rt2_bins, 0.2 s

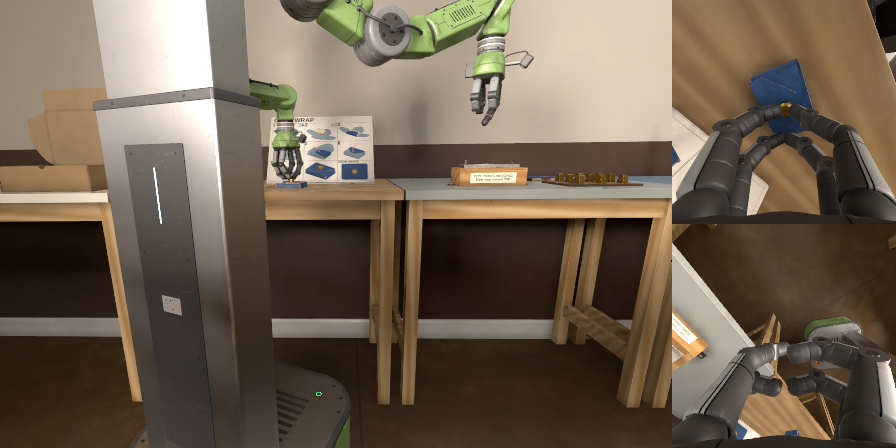R 364 -498 990, 0 0 -100, -99 14 0, 0, tips 1 0 147, 18 11 109, -18 11 109, -18 -11 108. L 422 116 840, 1 -1 -100, -96 29 -1, 6, tips 19 12 146, 18 -10 145, -18 -5 146, -18 7 146. Base. Camera -546 -490 909, 89 39 -21, 40 -92 -1

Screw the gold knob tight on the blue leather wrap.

0 128 128 128 128 128 128 255 128 128 128 128 128 128 128 128 128 128 128 128 133 124 128 129 129 43 255 128 128 128 128 128 128 128 128 128 128 128 128 128 128 128
